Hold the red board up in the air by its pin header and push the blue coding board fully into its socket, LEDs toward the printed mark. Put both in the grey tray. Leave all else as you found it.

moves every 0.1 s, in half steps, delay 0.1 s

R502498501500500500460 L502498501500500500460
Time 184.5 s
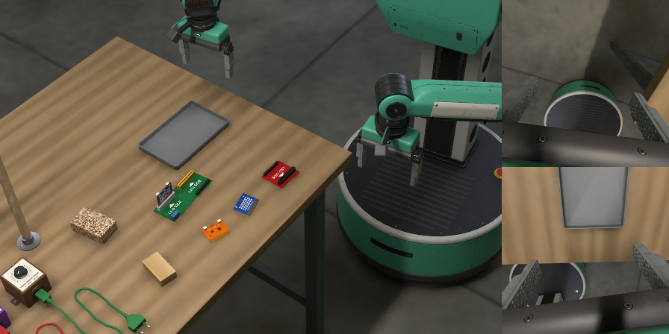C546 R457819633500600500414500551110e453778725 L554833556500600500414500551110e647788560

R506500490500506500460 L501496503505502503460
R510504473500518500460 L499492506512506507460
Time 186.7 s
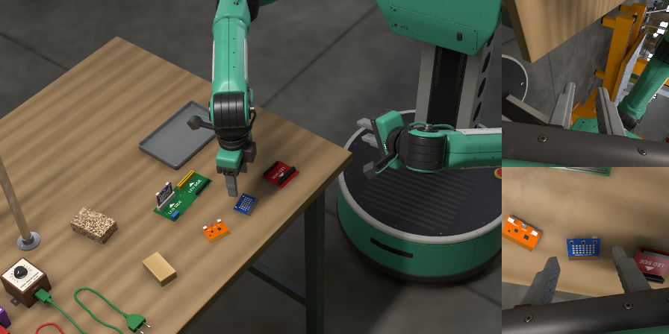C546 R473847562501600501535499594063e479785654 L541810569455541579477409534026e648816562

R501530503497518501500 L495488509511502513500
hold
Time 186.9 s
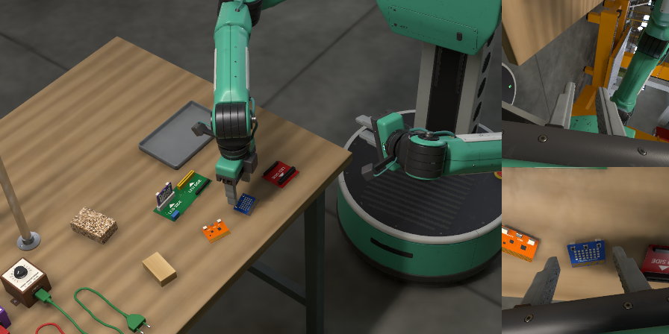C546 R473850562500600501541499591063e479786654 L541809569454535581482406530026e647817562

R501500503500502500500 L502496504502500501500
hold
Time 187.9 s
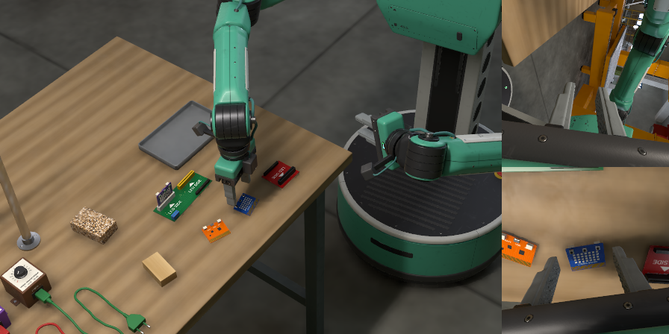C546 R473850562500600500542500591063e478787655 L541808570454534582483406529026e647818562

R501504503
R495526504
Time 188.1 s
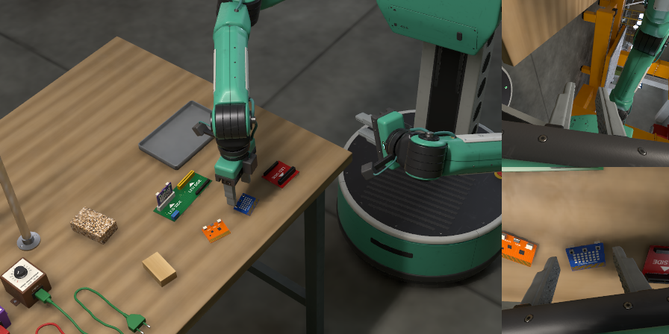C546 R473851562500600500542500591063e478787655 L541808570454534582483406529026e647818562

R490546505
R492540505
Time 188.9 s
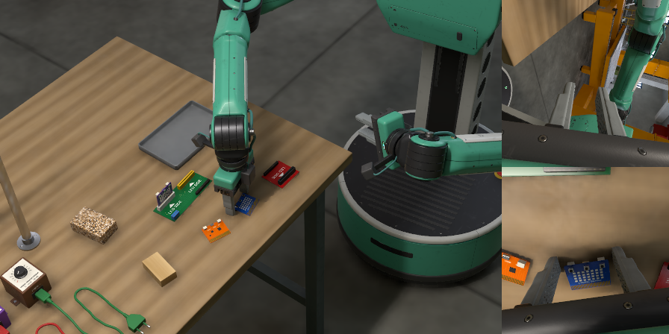C546 R471859563500600500542500591052e478791655 L541808570454534582483406529026e648818562

hold
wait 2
R501478503
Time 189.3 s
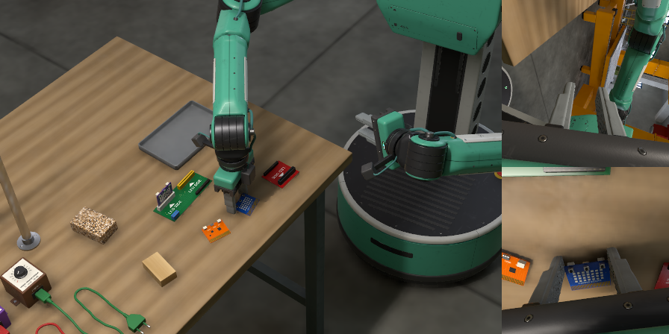C546 R471859563500600500542500591051e478791655 L541808570454534582483406529026e648818562

R501456503
R503440502498490496500 L501498503
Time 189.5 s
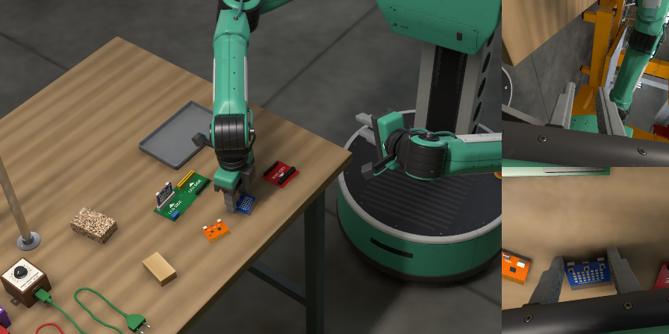C546 R471858563500600500542500591051e478791655 L541808570454534582483406529026e648818562

R507432504495480492500
R519426514494472491500
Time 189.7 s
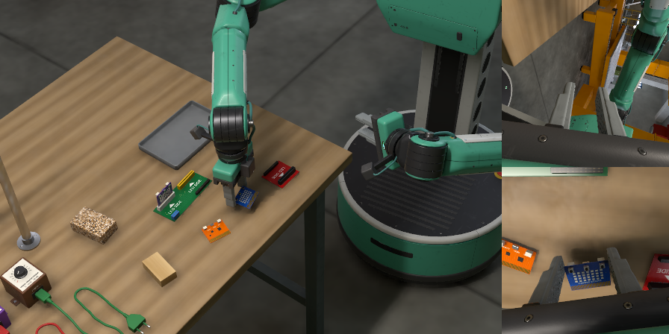C546 R472852562501600499540500592051e477788656 L541808570454534582483406529026e647818562

R535428526492468490500e479466534
R551440539489466491500
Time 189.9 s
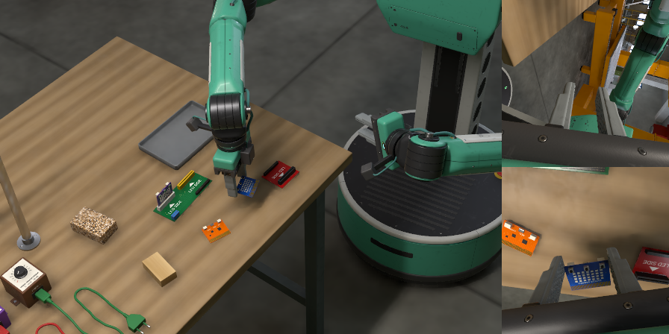C546 R473844564504600497530502595051e475784659 L540808570454534582483406529026e647818562

R562454548489466491500
R568466553489466491500
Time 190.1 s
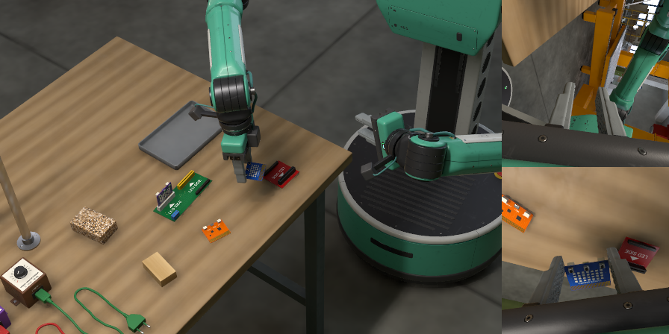C546 R479837567508599493517505598051e472780665 L541808570454534582483406529026e647818562

R571474553489466491500
R571476553489466491500
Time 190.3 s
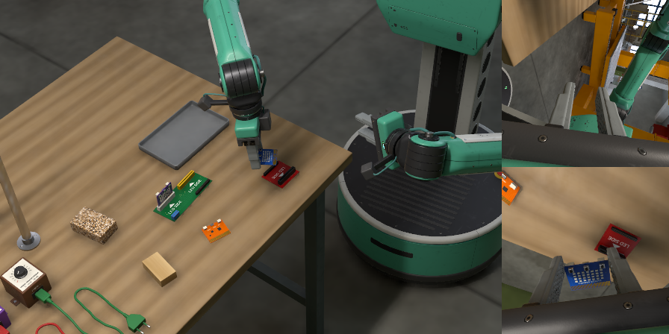C546 R486833573512599490504509599051e468779671 L541808570454534582483406529026e647818562

R573476554488466493500 L500500504
R572476556486466492500 L489508526
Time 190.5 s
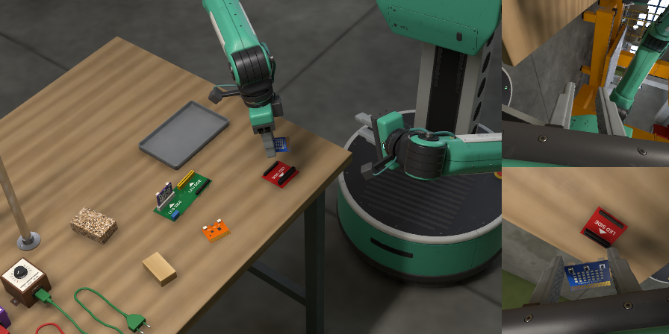C546 R496830580517598487489515598051e463779679 L540808570454534582483406529026e647818562

R572476556486466492500e483502536 L473518552
R572476556485466493500e485498536 L461528572
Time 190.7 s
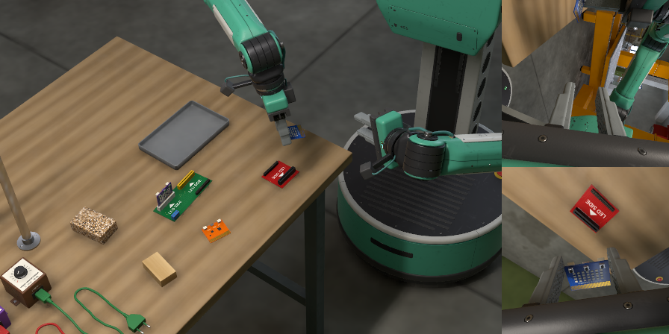C546 R502828584520597485479519596051e462780681 L539809572453534582483406529026e647819562

R569476552484468495500 L460530576
R558480543486472496500 L468526565
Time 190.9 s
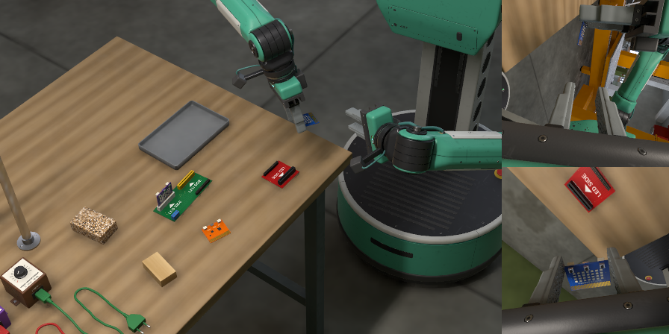C546 R509825590524595482468526591051e460779686 L535812580454534582483406530026e645821563

R544484532489478495500 L478516543
R527492517493486496500 L489508522
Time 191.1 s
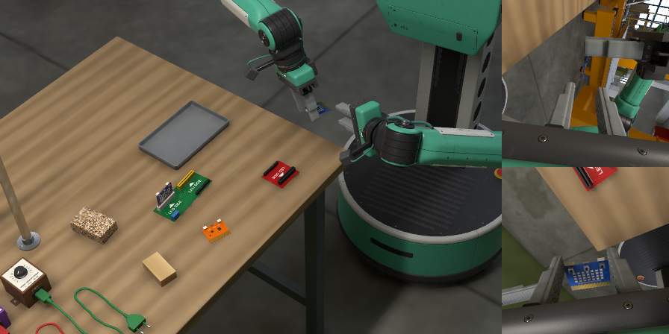C546 R516823595527594479458531585051e459779689 L531815588454534582483406530026e643824564

hold
R502498501
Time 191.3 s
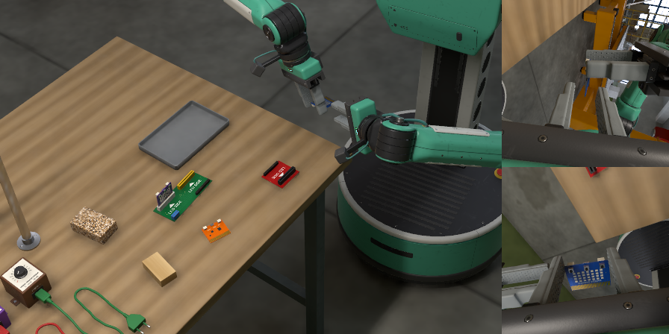C546 R519822597530593478454534582051e458780690 L529816590454534582483406529026e642825565

hold
hold
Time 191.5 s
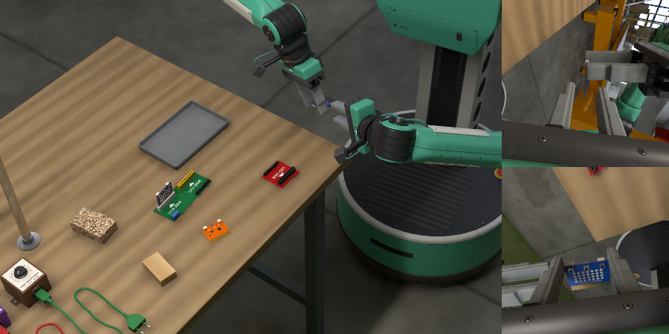C546 R519822597531593478454534582051e458780690 L529816590454534582483406529026e642825565

hold
R503498499 L504498500
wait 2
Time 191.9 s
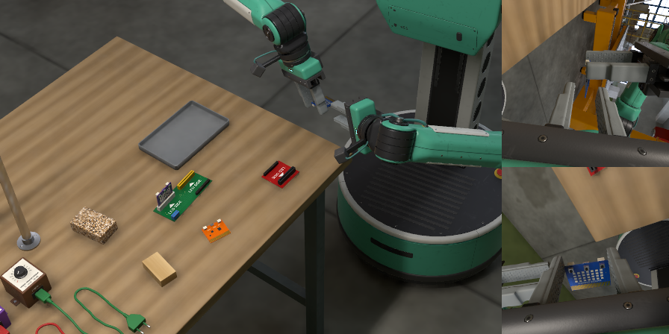C546 R519822597530593478454534582051e458780690 L529816590454534582483406529026e642825565

hold
L497502517502500501500
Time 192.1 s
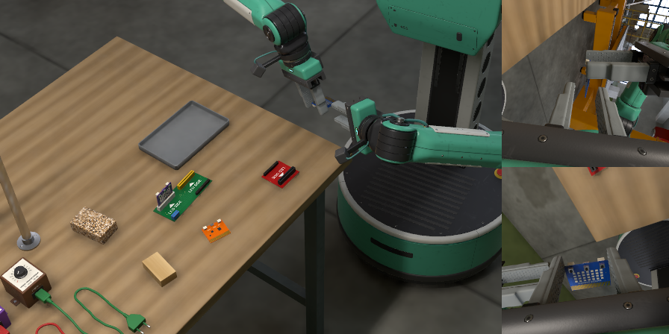C546 R519822597530593478454534582051e458780690 L529816590454534582483406529026e642825565

L490506531503500502500
L482512541
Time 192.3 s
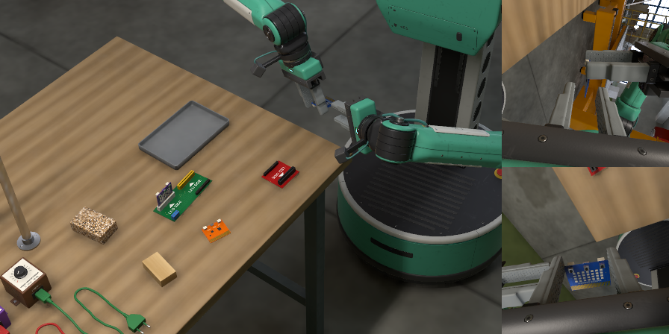C546 R519822597530593478454534582051e458780690 L529817591453533582483406529026e642826565

L477514545
L483512536e482504506
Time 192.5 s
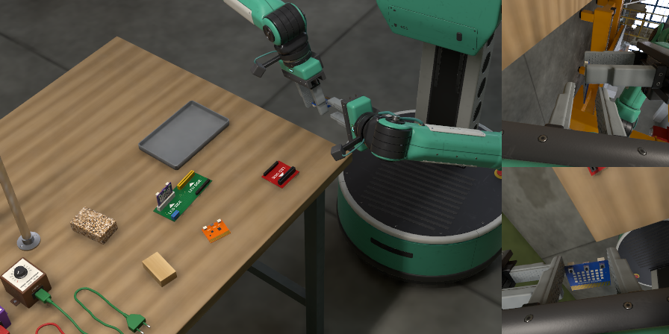C546 R519822597530593478454534582051e458780690 L527818595453532582484405528026e641828566

L490506524
L497502512
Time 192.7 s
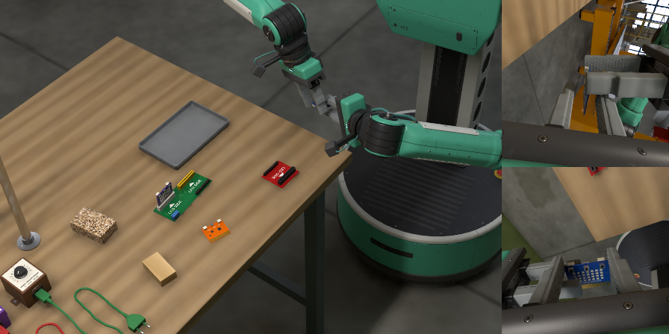C546 R519822597530593478454534582051e458780690 L525820600453532582484405528026e639828567

hold
hold
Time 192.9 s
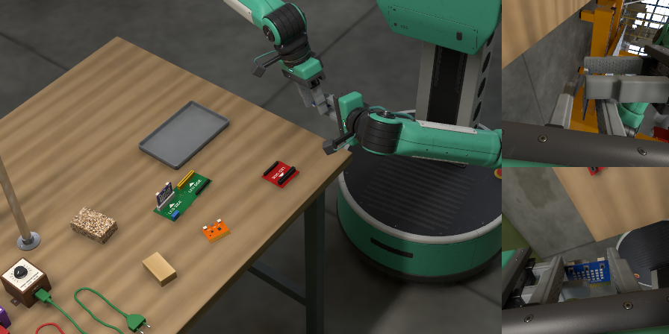C546 R519822597530593478454534582051e458780690 L524820601453532582484405528026e639829567

L502498501500500500474
hold
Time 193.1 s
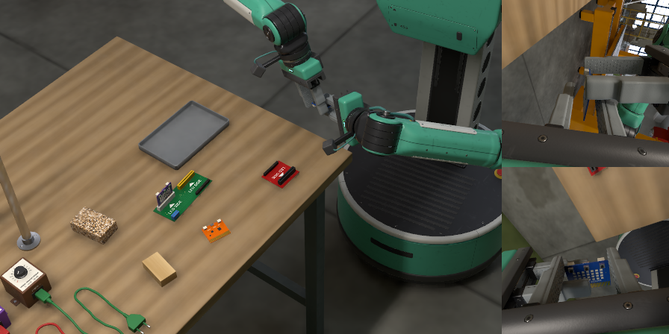C546 R519822597530593478454534582051e458780690 L524820601453532582484405528026e639829567

hold
hold
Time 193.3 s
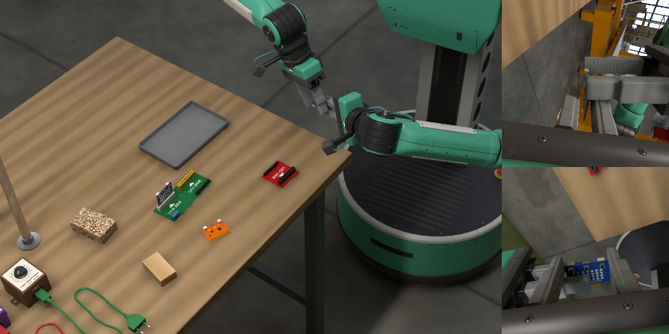C546 R519822597530593478454534582051e458780690 L524820601453532582484405528002e639828567

R503496499499500502512
hold
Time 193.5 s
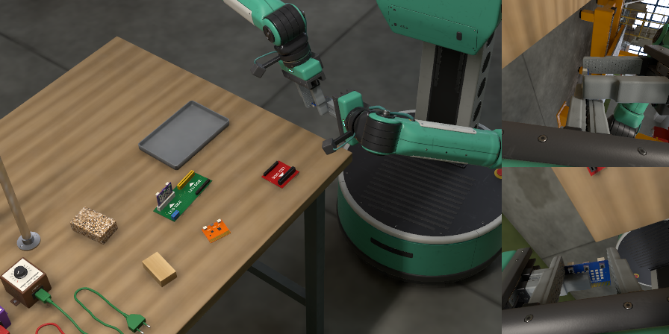C546 R519822597530593479454534582051e458780690 L524820601453532582484405528002e639828567

hold
hold
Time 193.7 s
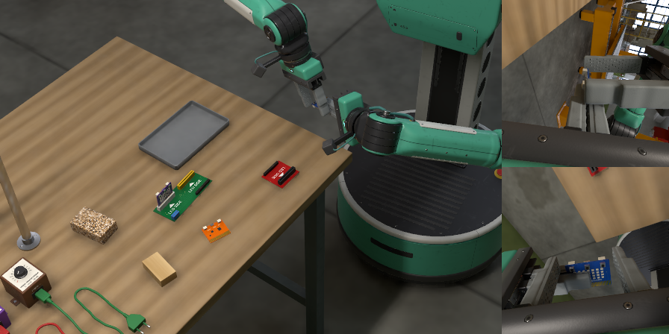C546 R519822597530593478453534582063e458780690 L524820601453532582484405528001e639829567

hold
hold
R486482501
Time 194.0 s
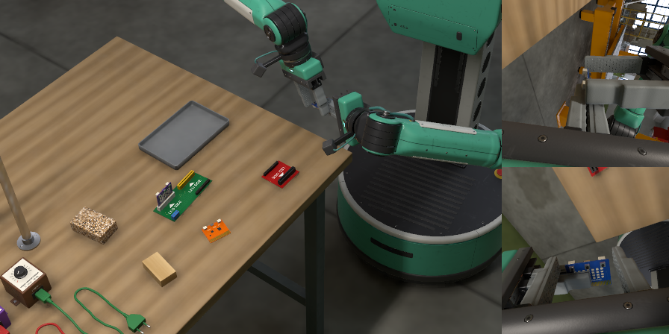C546 R519822597530593478453534582063e458780690 L524820601453532582484405528001e639829567

R468464499 L504492500499500502500
R451466491503494507500 L518462502493498507500
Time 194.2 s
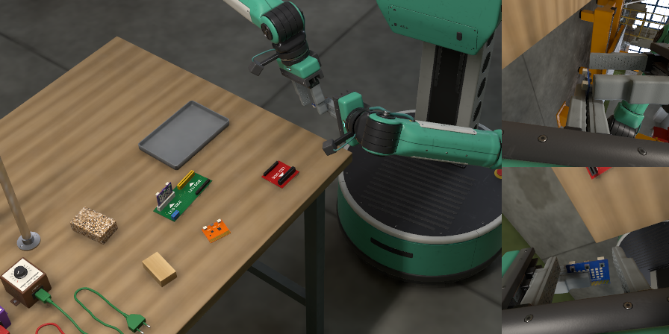C546 R516820597530593478453534582063e458779690 L524820601453532582484405528001e639829567

R439486484506488513461 L534432502484494514500
R438522474506484518500 L542418500478490521500
